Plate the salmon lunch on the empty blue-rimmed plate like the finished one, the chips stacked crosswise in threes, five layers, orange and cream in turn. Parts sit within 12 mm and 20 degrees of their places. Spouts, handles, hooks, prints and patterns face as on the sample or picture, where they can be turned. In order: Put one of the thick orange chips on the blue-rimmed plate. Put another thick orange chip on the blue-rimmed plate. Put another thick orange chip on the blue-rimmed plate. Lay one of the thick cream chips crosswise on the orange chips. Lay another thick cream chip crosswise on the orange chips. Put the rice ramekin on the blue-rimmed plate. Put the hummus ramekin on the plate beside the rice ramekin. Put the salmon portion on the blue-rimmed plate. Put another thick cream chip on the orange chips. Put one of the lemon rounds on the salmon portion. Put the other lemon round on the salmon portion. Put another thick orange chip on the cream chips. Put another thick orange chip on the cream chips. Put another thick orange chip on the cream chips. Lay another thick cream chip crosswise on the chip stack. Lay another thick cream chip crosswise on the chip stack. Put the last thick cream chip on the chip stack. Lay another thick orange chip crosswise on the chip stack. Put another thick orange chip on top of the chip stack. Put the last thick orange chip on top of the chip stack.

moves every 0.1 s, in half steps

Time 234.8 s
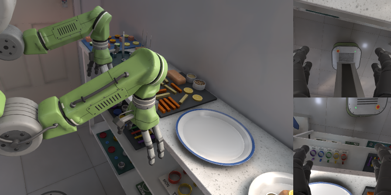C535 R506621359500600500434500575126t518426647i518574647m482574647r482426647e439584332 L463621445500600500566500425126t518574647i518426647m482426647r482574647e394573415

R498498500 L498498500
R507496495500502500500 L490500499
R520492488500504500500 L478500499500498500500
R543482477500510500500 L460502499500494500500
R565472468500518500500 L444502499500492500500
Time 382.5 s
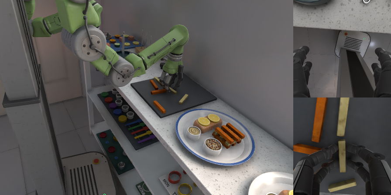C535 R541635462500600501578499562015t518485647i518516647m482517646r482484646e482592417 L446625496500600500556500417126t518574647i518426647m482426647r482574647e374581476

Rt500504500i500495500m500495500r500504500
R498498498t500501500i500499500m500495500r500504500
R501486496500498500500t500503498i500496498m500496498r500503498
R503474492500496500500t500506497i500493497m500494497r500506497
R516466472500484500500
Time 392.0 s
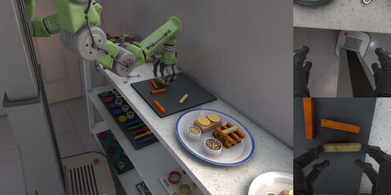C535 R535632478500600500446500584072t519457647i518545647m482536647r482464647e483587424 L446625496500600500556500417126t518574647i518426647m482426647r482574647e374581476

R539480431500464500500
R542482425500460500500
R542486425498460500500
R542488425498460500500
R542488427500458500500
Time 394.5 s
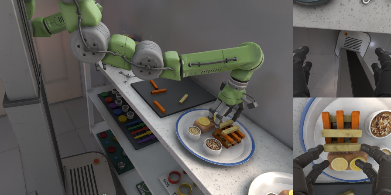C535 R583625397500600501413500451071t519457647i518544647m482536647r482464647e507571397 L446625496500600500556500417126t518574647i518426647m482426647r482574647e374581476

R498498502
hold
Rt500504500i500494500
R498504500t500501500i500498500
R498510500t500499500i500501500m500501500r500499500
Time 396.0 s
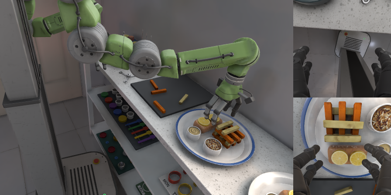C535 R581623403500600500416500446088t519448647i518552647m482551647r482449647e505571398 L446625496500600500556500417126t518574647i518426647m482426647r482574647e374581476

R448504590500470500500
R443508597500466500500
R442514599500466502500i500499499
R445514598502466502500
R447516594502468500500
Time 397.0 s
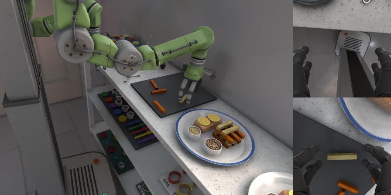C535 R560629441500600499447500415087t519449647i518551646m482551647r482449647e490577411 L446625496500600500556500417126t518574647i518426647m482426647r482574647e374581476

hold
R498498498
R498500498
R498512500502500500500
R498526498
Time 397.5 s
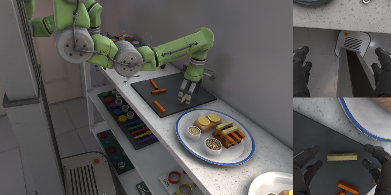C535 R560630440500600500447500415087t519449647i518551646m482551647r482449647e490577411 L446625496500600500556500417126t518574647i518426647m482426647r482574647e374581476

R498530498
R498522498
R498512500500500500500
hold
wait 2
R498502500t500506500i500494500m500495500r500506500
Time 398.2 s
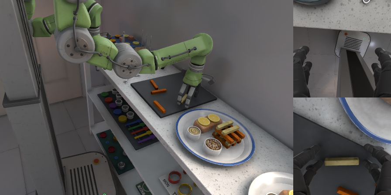C535 R560634440500600500447500415087t519449647i518551646m482551647r482449647e489579410 L446625496500600500556500417126t518574647i518426647m482426647r482574647e374581476

R498504500t500511500i500488500m500489500r500511500
R498504500t500511500i500488500m500488500r500512500
Rt500507500i500495500m500500499r500501500
Rt500493500m500499500r500502500
Rt500495500i500495500m500493500r500507500
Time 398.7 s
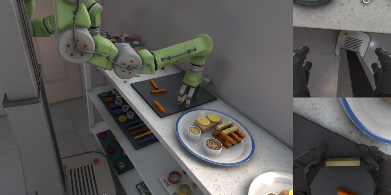C535 R560635440500600500447500415066t519459647i518540646m482547646r482455647e489580410 L446625496500600500556500417126t518574647i518426647m482426647r482574647e374581476

Rt500497500i500494500m500492500r500508500
R498496500t500504500i500492500m500490500r500510500
R498484498m500490500
R503470494500502500500
R511458475500508500500
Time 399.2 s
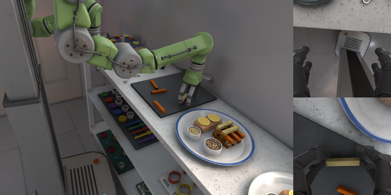C535 R560632440500600500446500416058t519458647i518533646m482545647r482457647e489579410 L446625496500600500556500417126t518574647i518426647m482426647r482574647e374581476

R524450455500512500500r500509499
R537452430498516500500
R548458412500520500500
R554468400500522500500
R556474398500522500500
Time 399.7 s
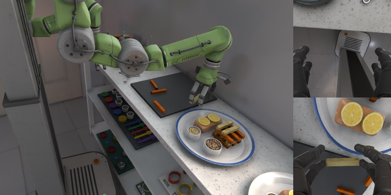C535 R570622422500600501434501425058t519458647i518532646m482544647r482457647e496573405 L446625496500600500556500417126t518574647i518426647m482426647r482574647e374581476

R556480396498522500500
R556486396498522500500
R556490396498522500500
R554494398498522498500
R554498400498522498500
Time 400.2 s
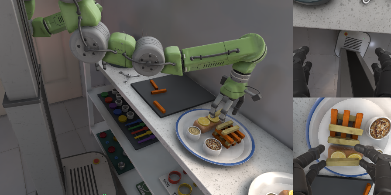C535 R585619395499600500421500439058t519458647i518532646m482544647r482457647e509567396 L446625496500600500556500417126t518574647i518426647m482426647r482574647e374581476

R549504406500520498500
R543512421500516498500
R532520438498514498500
R519524464498508498500
R506524487
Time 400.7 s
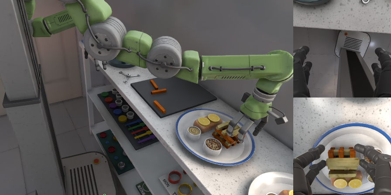C535 R595623377499600500413500450058t519458647i518532646m482544647r482457647e519563388 L446625496500600500556500417126t518574647i518426647m482426647r482574647e374581476

R498516500
hold
hold
hold
hold
hold
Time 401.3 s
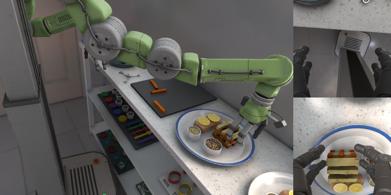C535 R595625376500600500413500450058t519458647i518532646m482544647r482457647e519564388 L446625496500600500556500417126t518574647i518426647m482426647r482574647e374581476

R497498504
hold
hold
hold
R498502500t500499500i500502500m500493500r500507500
R496508499500502500500t500496500i500509500m500498500r500501500
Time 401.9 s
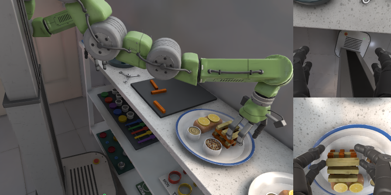C535 R595625377500600500413500450058t519458647i518532646m482544647r482457647e519564388 L446625496500600500556500417126t518574647i518426647m482426647r482574647e374581476

Rt500492500i500516501m500505500r500494500
Rt500491500i500517500m500507500r500492500
Rm500507500r500492500
Rm500504500r500495500
Rm500501500r500498500
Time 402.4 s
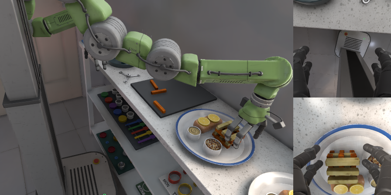C535 R595626377500600500413500451086t519448647i518551646m482552647r482448647e518565388 L446625496500600500556500417126t518574647i518426647m482426647r482574647e374581476

R498496502
R496484503
R488470513
R467468536
R443474561500502500500
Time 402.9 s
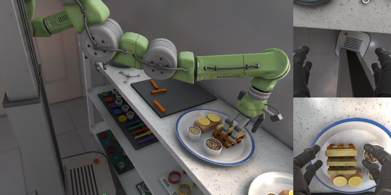C535 R591621381500600500413500451087t519448647i518551646m482552647r482448647e516565389 L446625496500600500556500417126t518574647i518426647m482426647r482574647e374581476

R427484579500504502500e434524538 Le500502500
R422490588500504502500
R419498590500504502500
R419502590500504502500
R419504590500504502500
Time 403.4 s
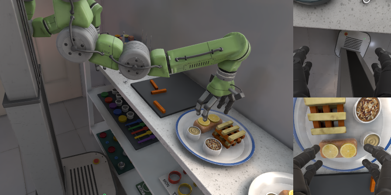C535 R572620403501600500411500454087t519448647i518551646m482552647r482448647e498572398 L446625496500600500556500417126t518574647i518426647m482426647r482574647e374582476

R419506590502504502500
R420508588502504502500
R422510588500504502500
R422510588500504502500
R422512588502504502500
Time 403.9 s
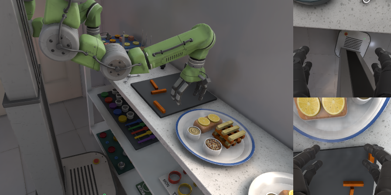C535 R552622426500600499410500457087t519448647i518551646m482552647r482448647e482578404 L446625496500600500556500417126t518574647i518426647m482426647r482574647e374582476

R420512588502504500500
R422514588502504500500
R424518585502504502500
R429520577502504502500
R446518559
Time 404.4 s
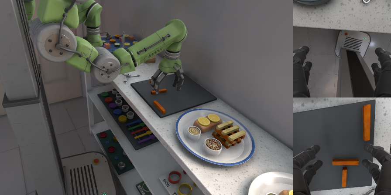C535 R533626447501600500408500461087t519448647i518551646m482552647r482448647e471582406 L446625496500600500556500417126t518574647i518426647m482426647r482574647e374582476

R464518540
R483512520
hold
hold
hold
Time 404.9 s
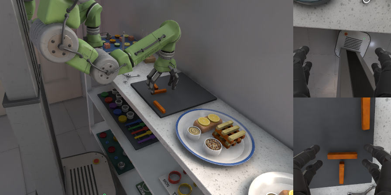C535 R530628451500600500408500461087t519448647i518551646m482552647r482448647e470584406 L446625496500600500556500417126t518574647i518426647m482426647r482574647e374582476

hold
hold
R500500498
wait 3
R498514498
R498528498
R498532498
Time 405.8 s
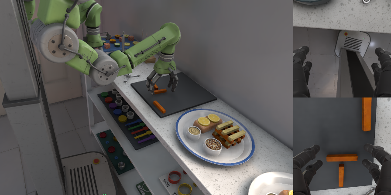C535 R530631451500600500408500461087t519448647i518551646m482552647r482448647e470585406 L446625496500600500556500417126t518574647i518426647m482426647r482574647e374582476

R500524498
hold
R500504500
R498500500
hold
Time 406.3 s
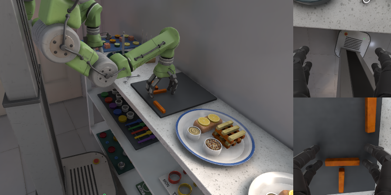C535 R530635451500600500408500461087t519448647i518551646m482552647r482448647e469587406 L446625496500600500556500417126t518574647i518426647m482426647r482574647e374582476

Rt500504500i500497500m500498500r500502500
R498502500498500500500t500509500i500491500m500493500r500508500
R498504500t500512500i500487500m500489500r500512500
Ri500495500m500489500r500511500
Rt500505500i500495500m500501500r500499500
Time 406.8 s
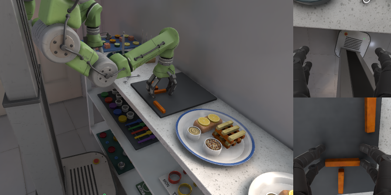C535 R530635451500600499408500461065t519460647i518541646m482546647r482455647e469587406 L446625496500600500556500417126t518574647i518426647m482426647r482574647e374582476

Rt500494500i500497500m500496500r500504500
Rt500495500i500494500m500493500r500507500
Ri500495500
R500498500t500504499i500492499m500488499r500512499
R500488498
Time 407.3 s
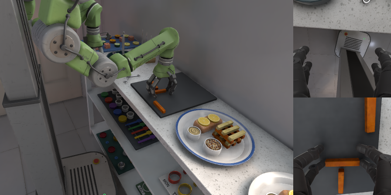C535 R530635451500600499408500461059t519458647i518533646m482545647r482456647e469587406 L446625496500600500556500417126t518574647i518426647m482426647r482574647e374582476

R505476493500504500500
R518472474500514500500i500498500
R530476456500526500500
R538478442500534500500
R540480439500538500500
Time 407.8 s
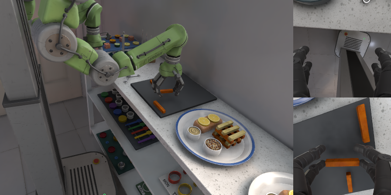C535 R536629441500600500402500479054t519460646i518531646m482544647r482456647e471585405 L446625496500600500556500417126t518574647i518426647m482426647r482574647e374582476

R543482437500538500500
R544484439500538500500
R542484439498538500500
R543484437498538500500
R543484437500538500500
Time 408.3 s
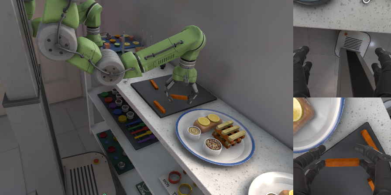C535 R547625425499600500401499513054t519460646i518530646m482544647r482456647e476583403 L446625496500600500556500417126t518574647i518426647m482426647r482574647e374582476

R543486437500538500500
R543488437498538500500
R543488437498538500500
R542486439498538500500
R542488439498538500500
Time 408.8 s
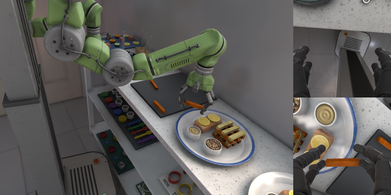C535 R558622411499600500409499542054t519460646i518530646m482544647r482456647e485581401 L446625496500600500556500417126t518574647i518426647m482426647r482574647e374582476

R543488437500538498500
R543488437500538498500
R543488437498538500500
R541490437498536500500
R543490437498536498500
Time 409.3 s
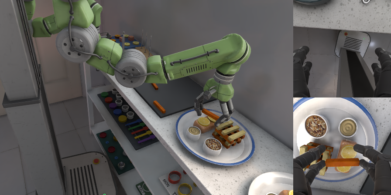C535 R569619395499600500429499570054t519460646i518530646m482544647r482456647e496578396 L446625496500600500556500417126t518574647i518426647m482426647r482574647e374582476

R540492439500538498500
R538496442500536500500
R533500450500530500500
R523508467498518498500
R510514483
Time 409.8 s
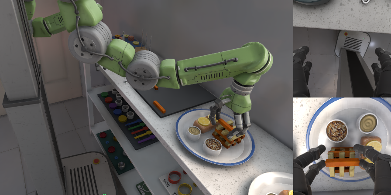C535 R579620381499600500451499587054t519460646i518530646m482544647r482456647e505576391 L446625496500600500556500417126t518574647i518426647m482426647r482574647e374582476

R501512496
hold
hold
R496498501500500500500
hold
hold
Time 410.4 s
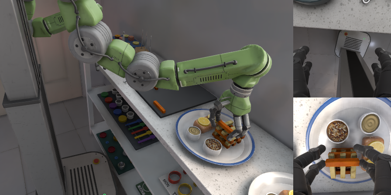C535 R579621381499600500451500587054t519460646i518530646m482544647r482456647e505577391 L446625496500600500556500417126t518574647i518426647m482426647r482574647e374582476

hold
R498504502i500501500m500491499r500510499
R498508502t500496501i500507501m500496500r500504500
R496506501t500491500i500516501m500503500r500496500
Rt500490500i500519501m500507500r500492500
Rt500493500m500507500r500492500
